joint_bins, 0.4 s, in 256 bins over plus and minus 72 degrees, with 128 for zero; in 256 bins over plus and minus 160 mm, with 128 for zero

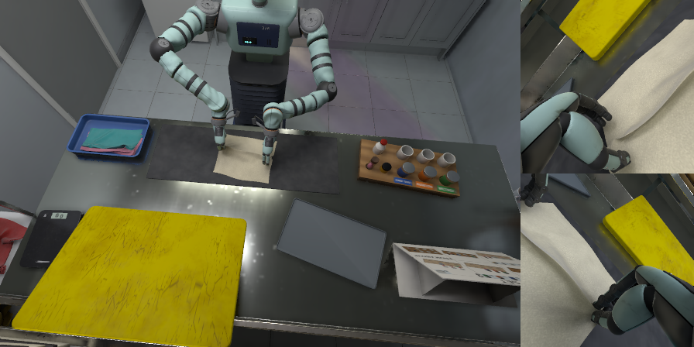R joints 98 48 -101 97 -147 65 -107, 590 -111 42, 4 0 -100, 100 1 4, 0, tips 13 27 104, 20 36 103, 4 36 104. L joints 65 32 -50 86 61 -94 86, 611 84 32, 0 -1 -100, -100 0 0, 48, tips 12 -9 104, 18 -69 105, 3 -70 105. Torso joints 228. Base. Camera 1195 96 1055, -44 -3 -90, -9 100 1

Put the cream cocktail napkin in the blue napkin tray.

128 128 128 128 128 128 128 0 128 128 128 128 128 128 128 128 128 127 127 127 127 126 130 127 153 128 128 128 128 128 128 128 128 128 128 128 128 128
